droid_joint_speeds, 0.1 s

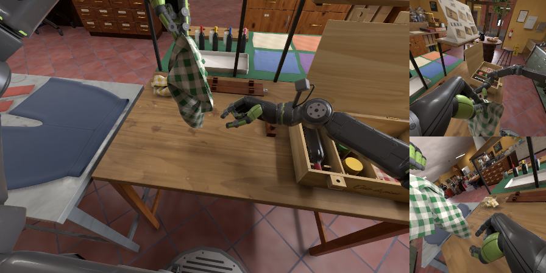R joints 64 45 -72 98 121 -33 23, 476 -3 162, -40 83 -38, 91 42 -2, 12, tips 15 28 124, 15 67 125, 7 44 74, -10 40 66, -21 39 59. L joints 104 40 -74 72 137 -84 6, 471 110 387, -53 -42 -74, -62 78 0, 0, tips 14 -38 126, 17 -52 126, 6 -45 63, -10 -43 56, -22 -42 51. Torso joints 366. Base. Head 8 50. Camera 100 11 530, 63 9 -77, 14 -99 0

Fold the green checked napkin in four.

[-0.01, -0.16, -0.02, -0.19, 0.33, -0.11, -0.38, 0.87, 0.000, 0.000, 0.000, 0.000, 0.000, 0.000, 0.000, 0.000, 0.000, 0.000, 0.000, 0.000, 0.000, 0.000, 0.000, -0.02, -0.15, 0.03, -0.16, 0.09, -0.28, -0.23, 1.00, 0.000, 0.000, 0.000, 0.000, 0.000, 0.000, 0.000, 0.000, 0.000, 0.000, 0.000, 0.000, 0.000, 0.000, 0.000, -0.004, 0.000, 0.000, 0.00, 0.00, 0.00]
